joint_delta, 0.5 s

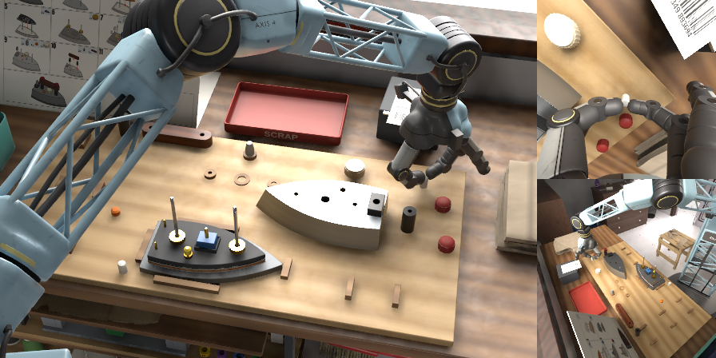R joints 32 70 -41 60 44 64 -5, 621 -671 43, 0 0 -100, 40 -92 0, 5, tips 0 -17 158, 30 102 173, 0 12 160, -30 107 171. Torso joints 519. Base. Camera -401 -324 1088, 71 -5 -71, -8 -100 -2

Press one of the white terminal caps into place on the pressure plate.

R435405505651477450416495t500506497i500492504m500492496r500496502 B500500500
